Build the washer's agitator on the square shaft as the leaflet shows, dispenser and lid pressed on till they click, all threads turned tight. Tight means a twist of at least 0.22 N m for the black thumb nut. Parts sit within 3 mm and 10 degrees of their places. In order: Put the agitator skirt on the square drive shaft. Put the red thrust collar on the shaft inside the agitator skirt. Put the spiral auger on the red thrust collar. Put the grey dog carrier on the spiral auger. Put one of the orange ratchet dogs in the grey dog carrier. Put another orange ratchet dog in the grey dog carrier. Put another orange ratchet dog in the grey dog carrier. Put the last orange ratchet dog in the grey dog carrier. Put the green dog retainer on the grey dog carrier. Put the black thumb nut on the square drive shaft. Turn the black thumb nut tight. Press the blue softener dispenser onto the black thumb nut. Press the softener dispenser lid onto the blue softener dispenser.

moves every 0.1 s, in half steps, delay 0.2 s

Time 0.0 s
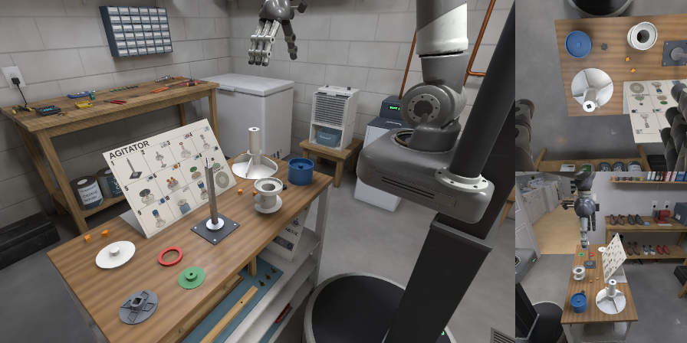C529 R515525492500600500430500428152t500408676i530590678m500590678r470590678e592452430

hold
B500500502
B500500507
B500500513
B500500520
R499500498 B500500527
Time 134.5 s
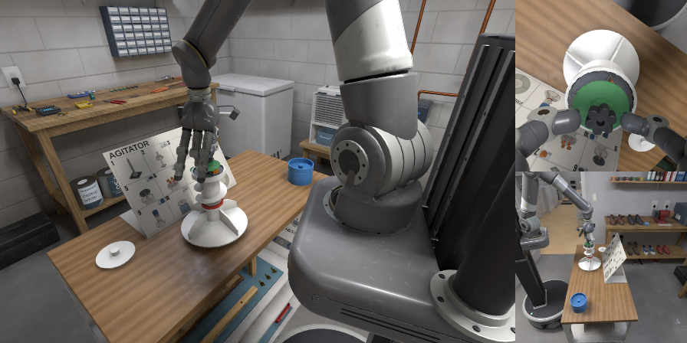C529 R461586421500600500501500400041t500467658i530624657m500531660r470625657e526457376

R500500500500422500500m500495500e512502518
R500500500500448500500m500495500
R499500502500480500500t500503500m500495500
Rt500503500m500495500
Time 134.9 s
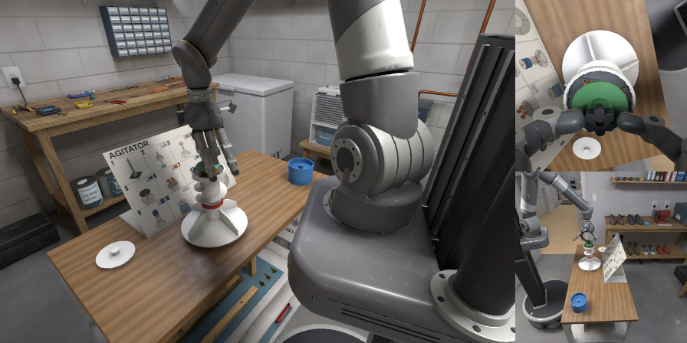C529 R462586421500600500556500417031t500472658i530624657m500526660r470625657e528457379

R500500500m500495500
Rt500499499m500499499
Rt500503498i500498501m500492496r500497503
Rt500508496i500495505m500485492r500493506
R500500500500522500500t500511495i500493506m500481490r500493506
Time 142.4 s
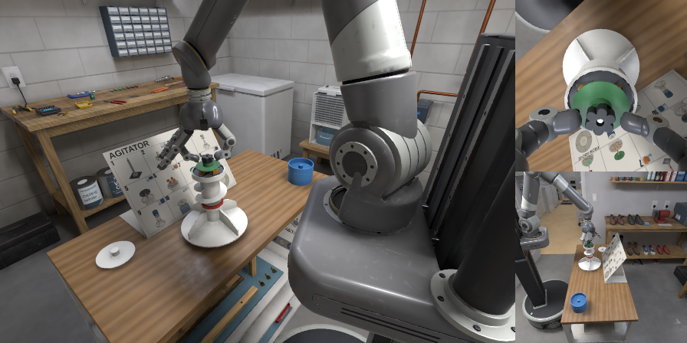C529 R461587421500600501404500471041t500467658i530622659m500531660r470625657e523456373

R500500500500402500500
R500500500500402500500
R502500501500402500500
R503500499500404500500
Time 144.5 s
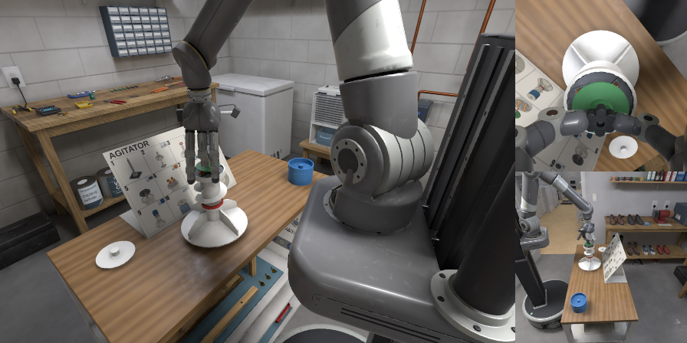C529 R462587421500600500497500400023t500475657i530608671m500521659r470609668e526457376

R499500502500600500500t500510495r500491504
R499498502500598500500
R499500502500598500500r500495502
R499500502500598500500
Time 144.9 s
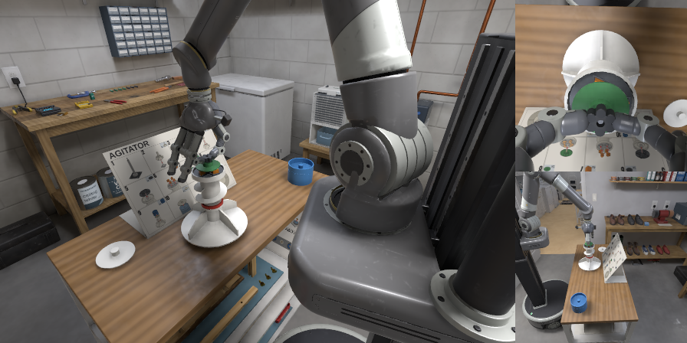C529 R461587421500600500428500431023t500475657i530608670m500521659r470599674e523457374

R499498502500598500500
R499500502500598500500
R499500502500598500500
R499498502500598500500e495500497
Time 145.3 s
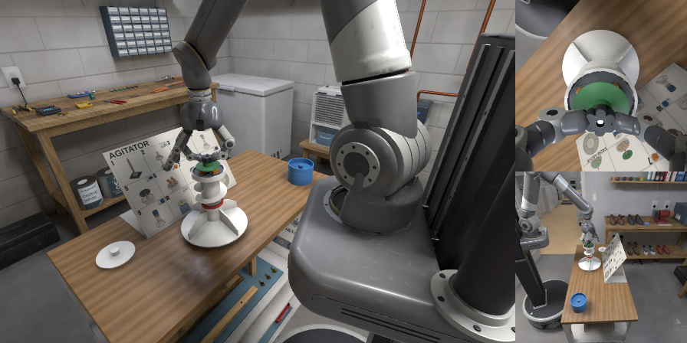C529 R461587421500600500401500510023t500475657i530608670m500521659r470594676e521456371

R501498503500598500500
R502500501500598500500
R500500500500600500500
R502498501498600499500
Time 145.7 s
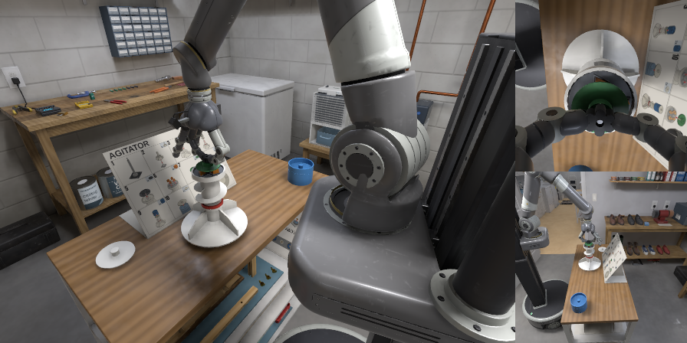C529 R461587421500600500435500576023t500475657i530608670m500521659r470594676e519456369

R502500501498598499500
R500500500500598500500
R500498500500598500500
R500500500500598500500
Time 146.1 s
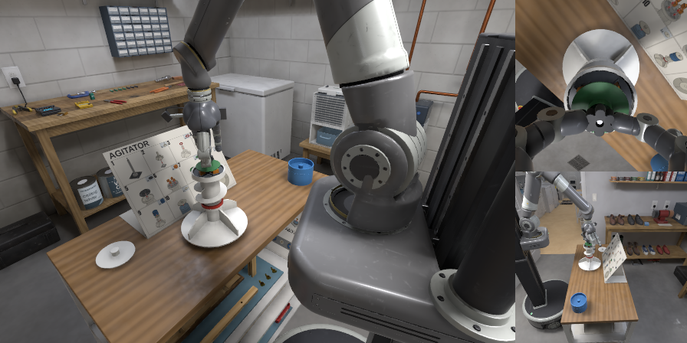C529 R462587421500600500508500600023t500475657i530608670m500521659r470594676e517456367

R500500500500598500500
R500498500500600500500
R500500500500600500500
R500500500500598500500
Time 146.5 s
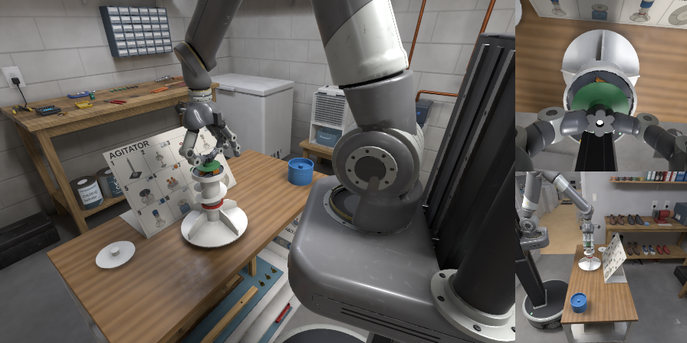C529 R462587421500600500568500573023t500475657i530608670m500521659r470594676e515456365

R500498500500598500500
R500500500500598500500
R500500500500600500500
R500498500500602500500e491502492
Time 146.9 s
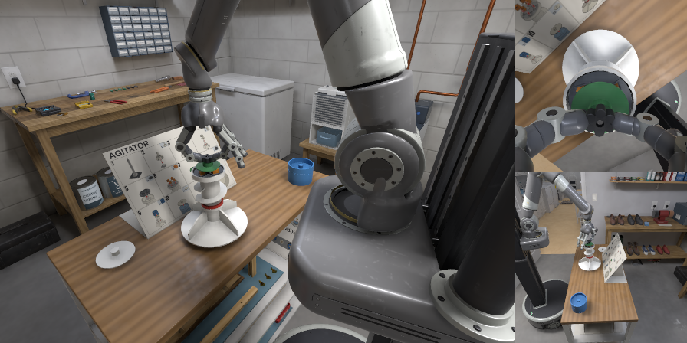C529 R462587421500600500600500505023t500475657i530608670m500521659r470594676e513457362

R500498500500594500500
R499500502500580500500
R499500502500552500500
R499498502500520500500
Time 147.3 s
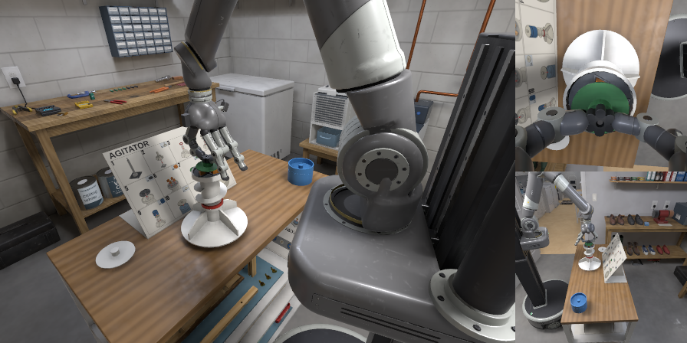C529 R462587421500600500570500429023t500475657i530608670m500521659r470594676e510457359

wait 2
Rt500507497m500487494
R499496502t500502499m500496498
R500496500500500500500t500499500m500501500
R500498500t500498500m500501500
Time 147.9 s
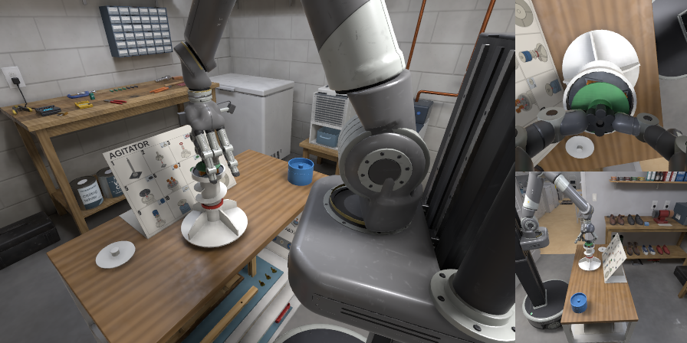C529 R462587421500600500557500418023t500475657i530608670m500521660r470594676e510457359

Rt500497500m500502500
R500500500500494500500t500495500i500501499m500504499r500502499
R500500500500466500500t500489501i500508494m500512499r500515492
R500500500500436500500t500498500i500510493m500504500r500520489
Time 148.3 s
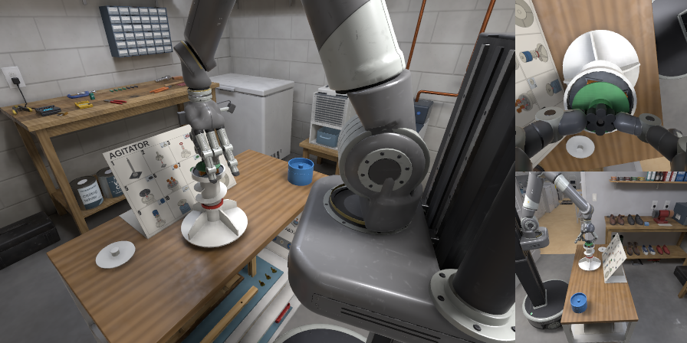C529 R462587421500600500557500418029t500472658i530608670m500524660r470594676e510457359

R500500500500418500500t500498500i500511491m500503500r500520488
R500502500500410500500i500508493r500515489
R500502500500406500500i500505496r500510492
R500500500500406500500r500506495
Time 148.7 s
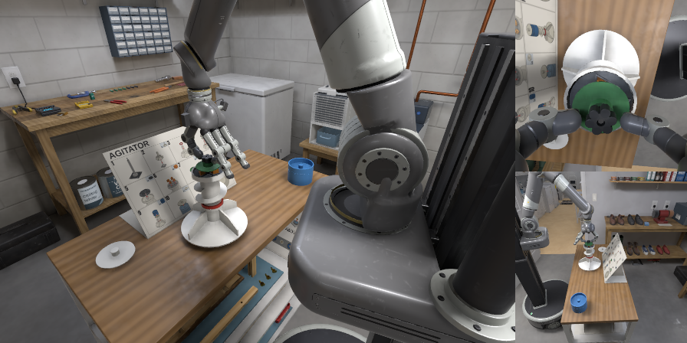C529 R462587421500600500590500457040t500467658i530617663m500531660r470616664e512457361

R502498501500406500500i500505496r500504497
R502500501500406500500i500505496
R502500501500406500500
R500500500500406500500
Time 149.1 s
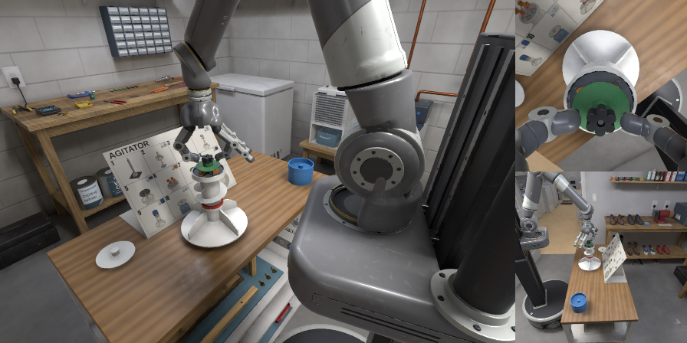C529 R462587421500600500598500520041t500466658i530621660m500531660r470624657e514456363

R499500502500404500500i500502498
R499500502498406499500
R500500500498406499500
R500500500500406500500i500503497
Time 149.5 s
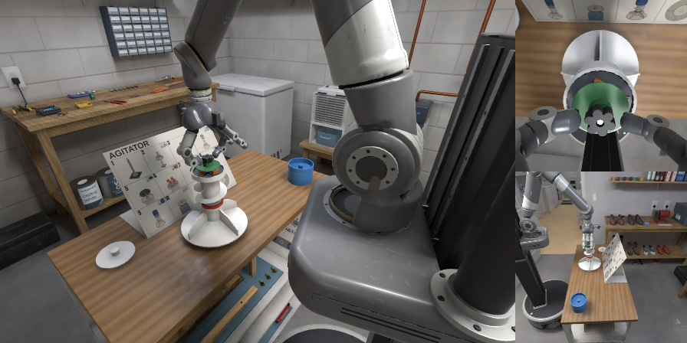C529 R462587421500600500558500582042t500466658i530623659m500531660r470625657e516456365

R500500500500406500500
R500500500500408500500t500505500i500502498m500496500
R500500500500420500500t500506500
R500500500500436500500m500496500
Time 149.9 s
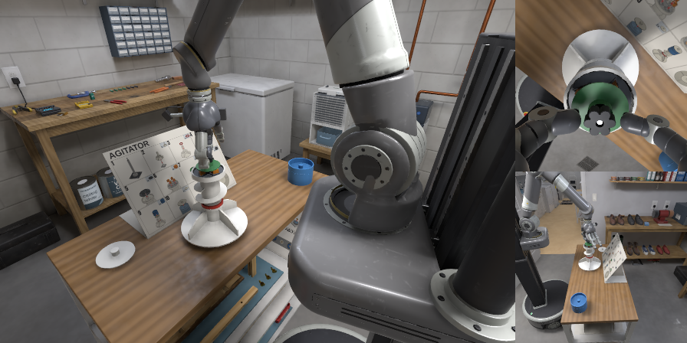C529 R461587421500600500479500598041t500466658i530622659m500531660r470625657e518456368

R500500500500464500500t500504500m500496500
Rm500496500
Rt500498500m500496501
Rm500496501
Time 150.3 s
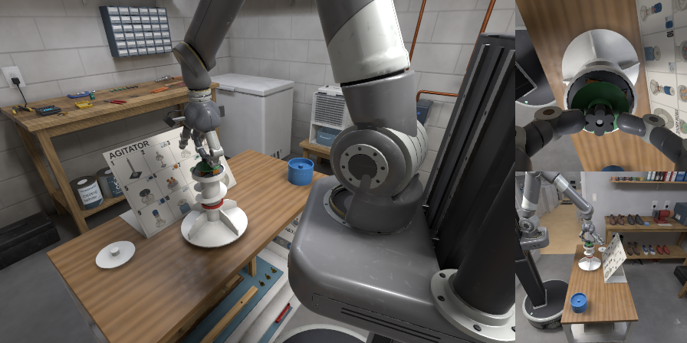C529 R461587421500600500443500582031t500472658i530622660m500526660r470625657e519456369

R500500500500500500500m500495500
Rt500501500m500499500
Rt500505498i500501499m500493496r500498501
Rt500510496i500498502m500487493r500495505
Rt500513494i500494505m500481489r500493506
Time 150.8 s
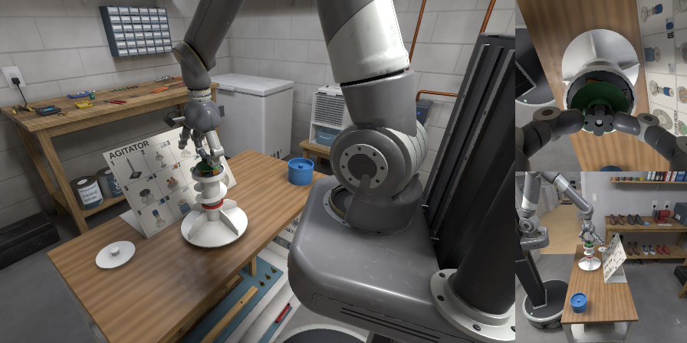C529 R461587421500600500443500582028t500471658i530622660m500522660r470625657e519456369

R501498498500524500500t500515493i500492506m500476486r500492506
R502498501500558500500i500492506m500476486r500492506
R502498501500580500500t500516492i500494504m500474485r500492506
R503498499500594500500i500493504r500492505
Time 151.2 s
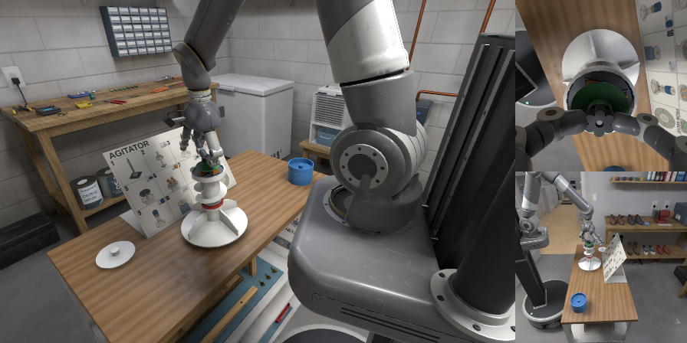C529 R461587421500600500455500589023t500474657i530614666m500520659r470616664e518456368

R503498499500600500500i500493504r500492505e500500493
R503498499500598500500i500493504r500492505
R503496499500590500500i500492504r500492505
R503498499500578500500
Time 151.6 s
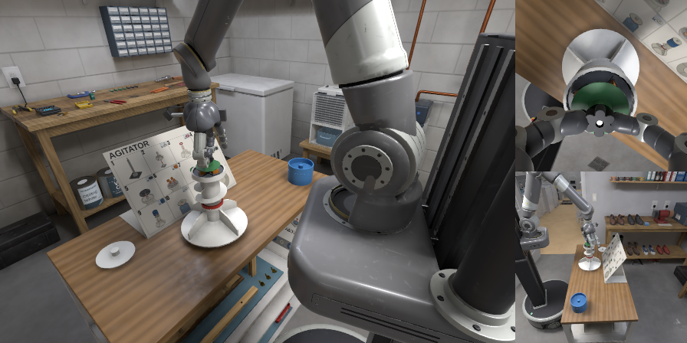C529 R462587421500600500516500599022t500475657i530607670m500520659r470607670e517456367

R503498499502564501500i500494503r500497501
R501498498502554501500i500495502r500499500
R501498498500550500500t500516492r500499500
R501498498500548500500r500497501
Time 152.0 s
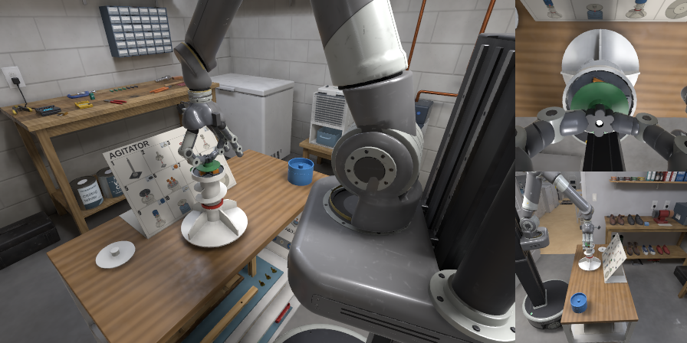C529 R462587421500600500574500568022t500475657i530598675m500520659r470599675e515457365

R501498498500546500500
R502498497500548500500r500497501
R502498497500548500500
R502498497500548500500
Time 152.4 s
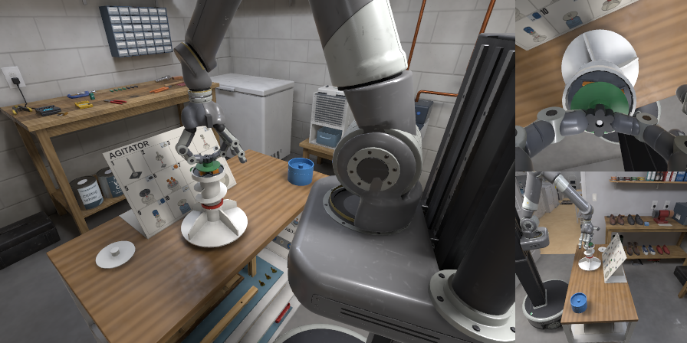C529 R462587421500600500593500536022t500475657i530595676m500520659r470596676e514457364

R502498497500548500500
R501498496500548500500
R501498496500550500500
R501498496500550500500
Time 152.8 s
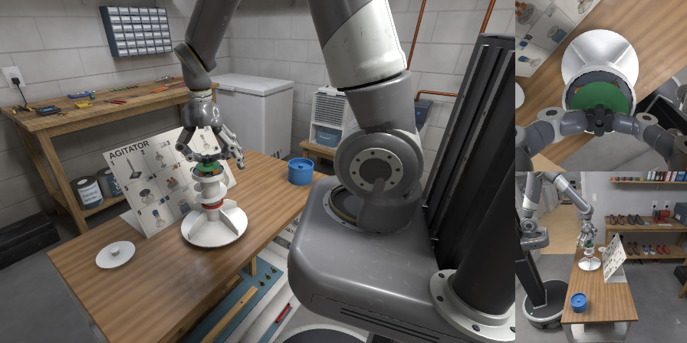C529 R462587421500600500600500500022t500474657i530595676m500520659r470595676e513457362

R499498497500550500500
R499498497500550500500
R501498496500536500500
hold
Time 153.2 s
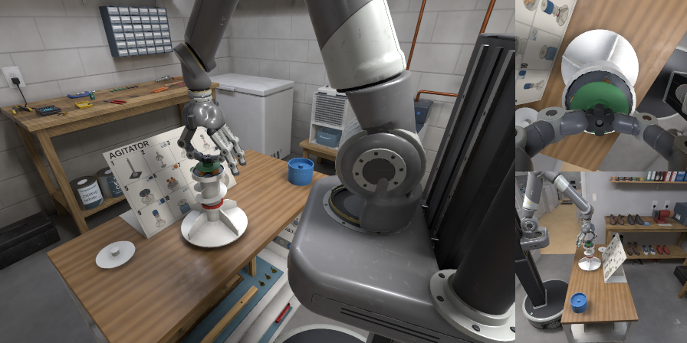C529 R462587420500600500595500468023t500474657i530595676m500520659r470595676e512457361

R501498498
hold
Rt500515493m500476487
R501496498t500507497m500488495
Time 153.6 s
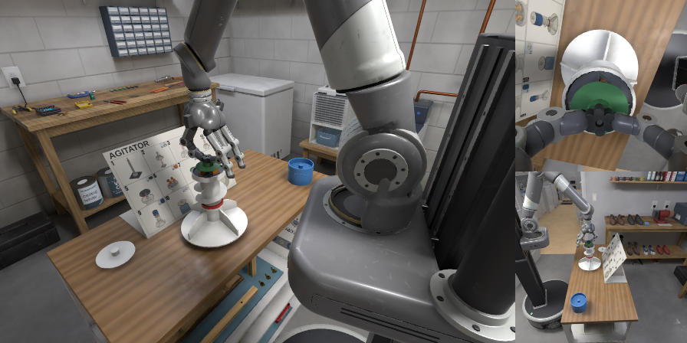C529 R462587420501600500589499455023t500474657i530595676m500520659r470595676e511457361

Rt500499500m500499500
R501496498t500498500m500501500
Rt500498499m500502499
R500498500502504501500t500497499m500503499
Rt500493499i500511494m500509499r500511494
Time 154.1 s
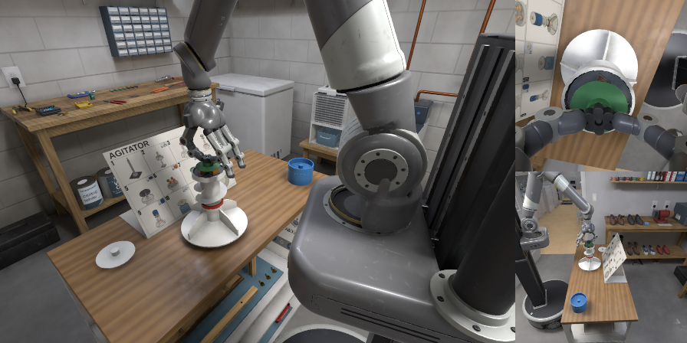C529 R462587420501600500589499454028t500471658i530595676m500522661r470595676e512457360

Rt500493500i500520489m500509500r500517491
Rt500497500i500520488m500506500r500517490
Rt500500501i500517488r500515490
R500488500i500511492r500513490
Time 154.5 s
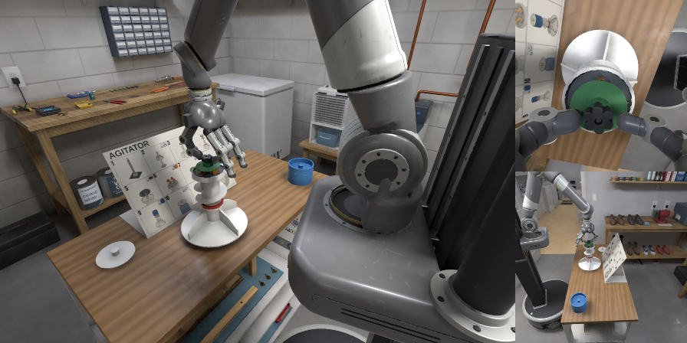C529 R462587420500600500588500453042t500465657i530609668m500530660r470608670e512457360

R500466500i500507494r500510492
R507454504t500495505i500503497m500510510r500506495
R517462514t500488515i500501499m500516518
R534480532t500475517i500505496m500524516r500502499
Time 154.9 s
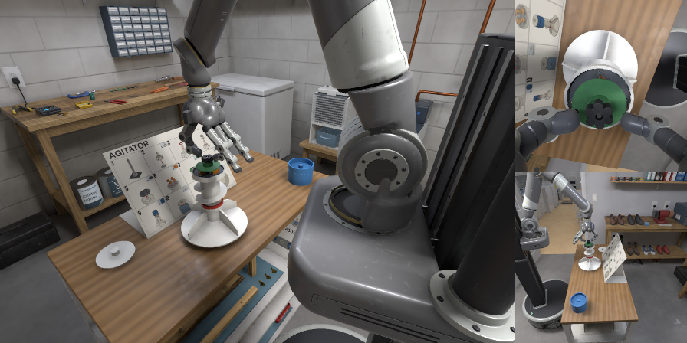C529 R462582420500600501588500453043t500466658i530622659m500532660r470622659e516455359

R552496555t500471512i500505496m500522507
R568510567498500499500t500474505m500522502
R573518571
R572524572t500493499
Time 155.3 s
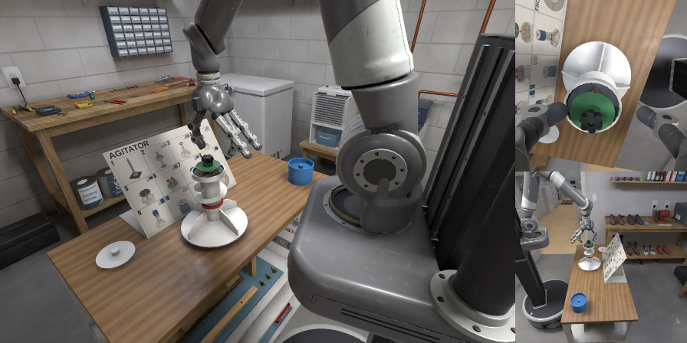C529 R472578429500600500588500453098t500439676i530625657m500560678r470625657e518455362

R573528571t500497499
R575530572
R575530572i500502498
R573532571e498520557
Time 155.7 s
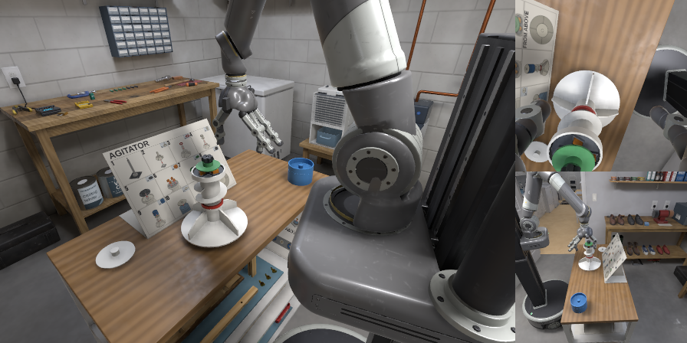C529 R486583443500600499588499453120t500427676i530623658m500571678r470625657e516457368

R571534570
R571536570
R571536570
R571538567501500498500
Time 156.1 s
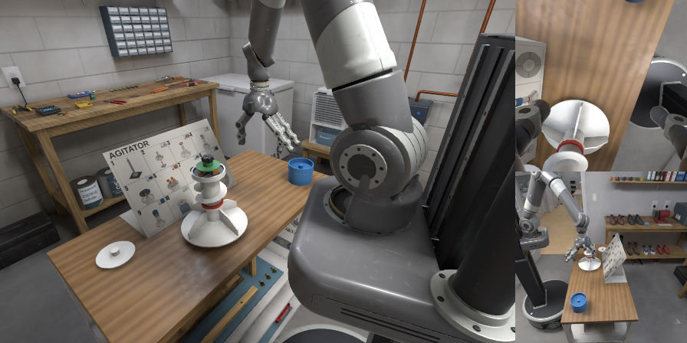C529 R505591461500600499588499453121t500427676i530623659m500571678r470625657e515464385

R571540567
R570540569
R568542567
R569546566
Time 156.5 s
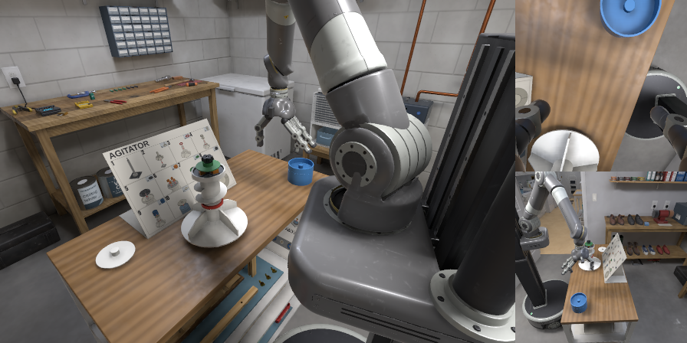C529 R521600476501600499588498453121t500427676i530623659m500571678r470625657e516473400

R567548565e530550566
R561548560e532550560
R553548550e526548551
R539544538e520542542
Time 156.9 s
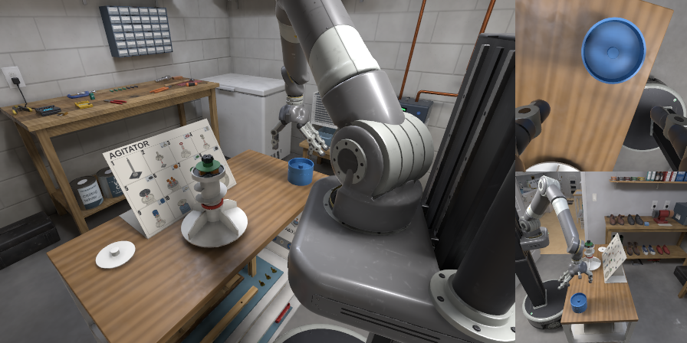C529 R534609489501600499588498453121t500427676i530623659m500571678r470625657e520481412

R524540526e512532529
R513528513e505522518
R504512505501500498500e501508506
hold
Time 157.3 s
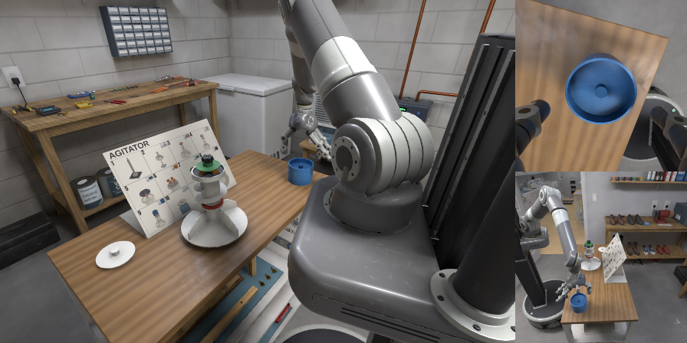C529 R544621498501600499588498453121t500427676i530623659m500571678r470625657e525493422

hold
R498500499
hold
hold
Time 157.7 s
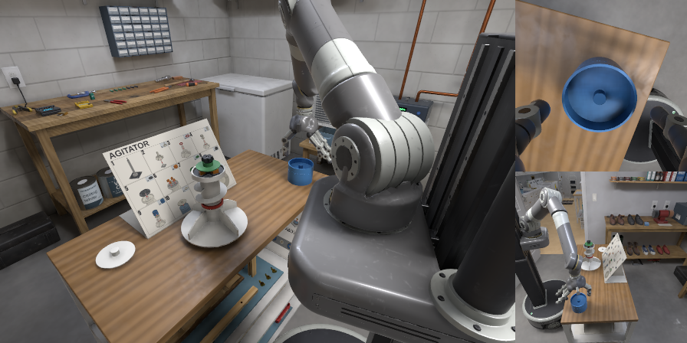C529 R544621499502600499588498453121t500427676i530623659m500571678r470625657e525493423

R500510500
R498524499
R498536499
R500538500t500504500i500502498m500498500
R500536500t500505500m500496500
